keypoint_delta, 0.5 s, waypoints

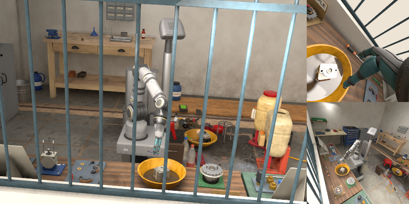R 64 805 1504, -7 100 -1, -15 -2 -99, 81, tips 13 -10 103, 18 89 104, 3 90 105. Base. Camera 1796, 2 35 94, 100 -5 0

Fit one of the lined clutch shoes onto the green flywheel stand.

R299539503581494479438502576t500500500i500500500m500500500 B500500500
